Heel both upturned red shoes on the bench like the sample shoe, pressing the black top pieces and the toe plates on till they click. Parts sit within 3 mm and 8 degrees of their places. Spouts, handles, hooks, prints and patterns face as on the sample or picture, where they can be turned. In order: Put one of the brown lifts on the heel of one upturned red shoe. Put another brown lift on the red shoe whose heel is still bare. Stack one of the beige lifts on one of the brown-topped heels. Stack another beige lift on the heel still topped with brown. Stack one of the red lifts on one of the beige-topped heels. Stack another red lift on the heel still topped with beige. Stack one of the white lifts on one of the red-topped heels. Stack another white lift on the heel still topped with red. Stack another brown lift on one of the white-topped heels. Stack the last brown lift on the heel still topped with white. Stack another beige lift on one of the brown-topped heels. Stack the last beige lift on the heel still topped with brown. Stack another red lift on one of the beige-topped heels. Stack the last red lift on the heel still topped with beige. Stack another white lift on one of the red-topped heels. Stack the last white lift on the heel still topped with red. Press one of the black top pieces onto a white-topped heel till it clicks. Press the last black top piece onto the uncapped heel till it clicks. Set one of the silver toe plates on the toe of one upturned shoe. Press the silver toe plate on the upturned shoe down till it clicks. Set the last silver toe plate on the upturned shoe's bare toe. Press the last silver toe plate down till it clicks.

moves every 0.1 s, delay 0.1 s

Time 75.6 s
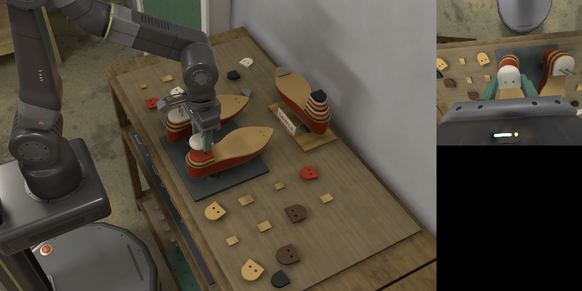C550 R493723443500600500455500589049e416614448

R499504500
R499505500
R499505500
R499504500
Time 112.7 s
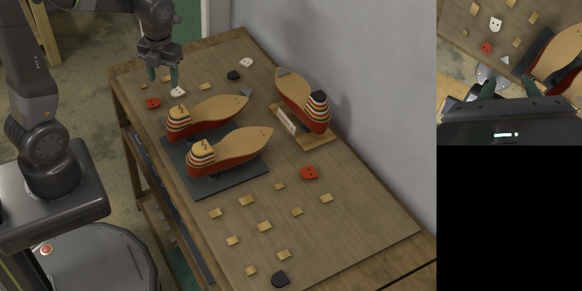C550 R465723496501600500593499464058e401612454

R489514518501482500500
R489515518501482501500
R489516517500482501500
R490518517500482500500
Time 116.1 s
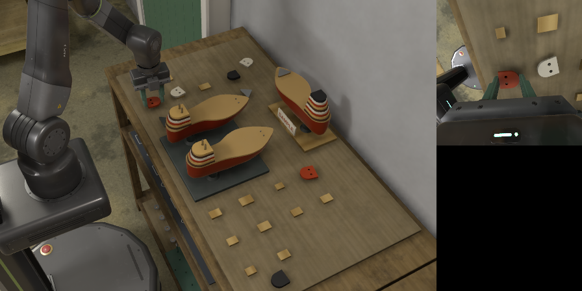C550 R452761518500600500593500538043e417623488

R504455492500516500500
R507453486500527500500
R509459482499535500500
R510466480499539500500
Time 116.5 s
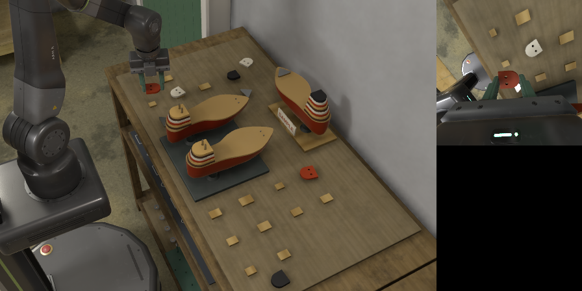C550 R454743513500600501600500508043e409616473

R511471480500540500500
R511475480500540500500
R511477480500540500500
R511479480500540500500
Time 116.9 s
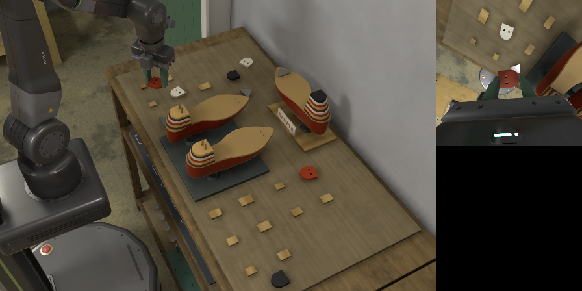C550 R459731505500600500587500451043e404613462

R510481480500541500500
R510483480499541500500
R511484480499540500500
R511485480500540500500
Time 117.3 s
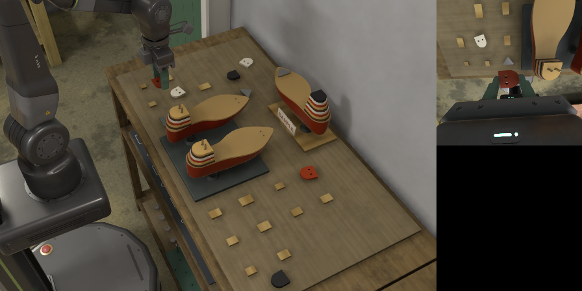C550 R464723496500600500543500410043e401612455

R511488480500540500500
R511491480500541500500
R511493481500541500500
R511495481500540500500
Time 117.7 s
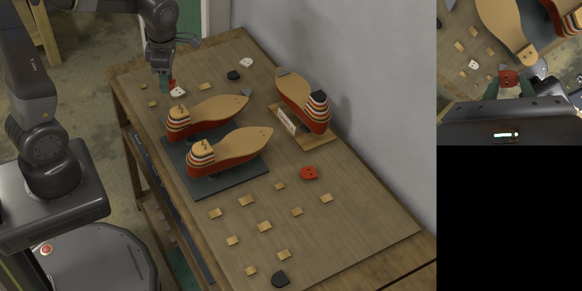C550 R469718488500600500483500401043e399611451

R510497480500540500500
R510500480500540500500
R510502481499539500500
R509506484499533500500
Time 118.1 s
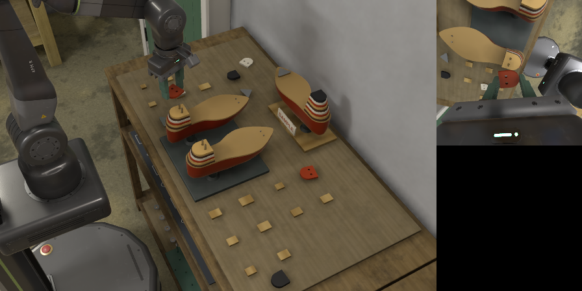C550 R473717480500600501431500428043e399611450

R507509487500526500500
R504512492500515499500
R501513497500506499500
R499509500500502500500
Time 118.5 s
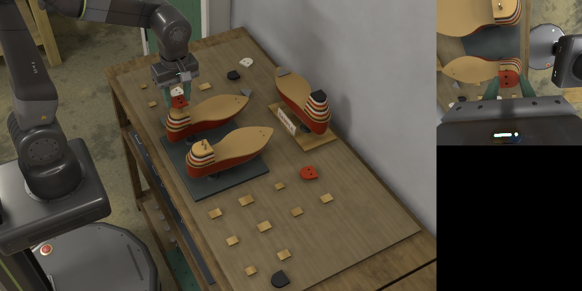C550 R476722475500600500411500454043e402612451

hold
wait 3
R500500500
R500501500
R500503500
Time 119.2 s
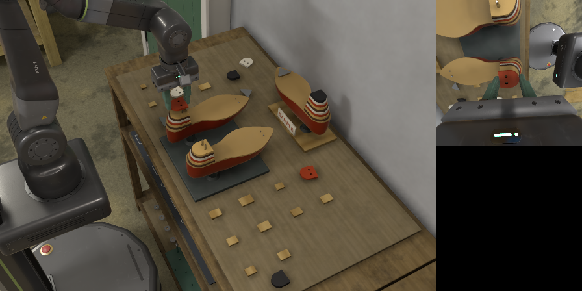C550 R476723475500600500411500455043e404612452

R500505500
R500505500
R499503500
R499501500
